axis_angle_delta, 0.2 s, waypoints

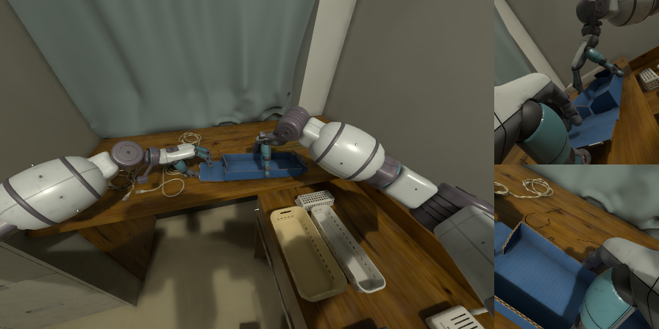R 769 -153 156, -9 14 -99, 98 16 -6, 119, tips 22 -15 151, 29 136 151, 6 127 155. L 753 92 169, 20 -47 -86, -34 79 -50, 40, tips 21 -28 153, 30 -88 155, 6 -89 155. Base. Head -9 40. Camera 229 -12 612, 76 -11 -64, -15 -99 0

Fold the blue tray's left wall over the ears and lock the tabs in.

right position: 0.0 0.0 0.0; rotation: 0.99 -0.15 0.00 0.5; gripper: 11.1; thumb: 0.2 5.2 0.5; index: -0.1 -2.2 0.7; middle: 0.0 -1.4 0.1
left position: 0.1 -1.5 1.7; rotation: 0.43 -0.60 0.68 0.1; gripper: 4.0; thumb: 0.0 -0.1 0.0; index: 0.0 0.0 0.0
base: 0.0 0.0 0.0
